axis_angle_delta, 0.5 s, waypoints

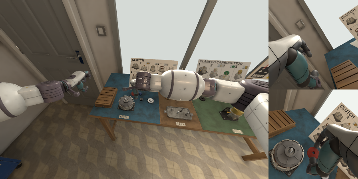R 632 55 138, 2 1 -100, 96 29 2, 19, tips 25 30 134, 25 85 135, 9 55 79. L 629 394 215, 49 -1 -87, -87 0 -49, 31, tips 24 -22 135, 24 -94 137, 8 -55 93. Base. Head 6 46. Camera 183 9 649, 69 8 -72, 11 -99 0

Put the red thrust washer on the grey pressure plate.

right position: -2.0 6.3 -2.1; rotation: -0.62 0.78 -0.02 0.9; gripper: 0.4; thumb: 0.2 1.9 -0.8; index: 0.3 -1.9 -0.8; middle: 0.0 0.0 0.0
left position: 0.0 0.0 0.1; rotation: -0.26 -0.91 -0.34 0.1; thumb: 0.0 0.0 0.0; index: 0.0 0.0 -0.1; middle: 0.0 0.0 0.0
base: 0.0 0.0 0.0
head: -0.1 0.0
